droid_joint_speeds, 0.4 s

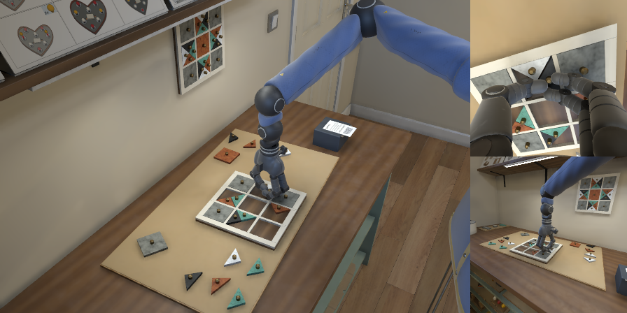R joints 98 52 -119 111 -69 -5 -3, 678 -355 33, 0 -3 -100, -87 50 -2, 0, tips 0 -13 159, 15 13 162, -15 2 157. Torso joints 774. Base. Camera 445 764 1004, 24 -78 -58, -96 -29 -1

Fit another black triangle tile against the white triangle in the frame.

[0.02, 0.01, 0.01, 0.02, -0.02, 0.01, 0.01, 0.99, 0.000, -0.027, 0.011, 0.000, 0.034, 0.016, 0.000, 0.006, 0.001, 0.000, 0.000, 0.000, 0.000]
